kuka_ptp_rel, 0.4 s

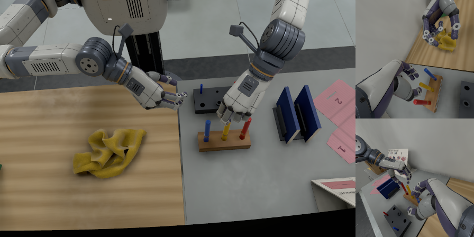R joints 97 23 -81 103 -98 42 -97, 486 158 225, -30 70 -64, 92 40 0, 33, tips 15 23 124, 24 71 125, 7 71 125, -10 40 66, -22 39 59. L joints -27 127 27 97 143 -48 -32, 546 296 195, 0 -5 -100, -71 70 -4, 28, tips 15 -25 124, 24 -68 126, 6 -68 125, -10 -40 66, -22 -39 58. Torso joints 620. Base. Camera 901 167 868, -46 -1 -89, 5 100 -4

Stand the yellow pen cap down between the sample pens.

R: PTP_REL {A1 -0.08, A2 -0.02, A3 -0.01, A4 -0.20, A5 0.17, A6 -0.04, A7 -0.26}
R: GRIP(33.0)
L: PTP_REL {A1 9.64, A2 -1.69, A3 -0.85, A4 2.81, A5 -0.78, A6 -6.51, A7 4.57}
L: GRIP(28.4)
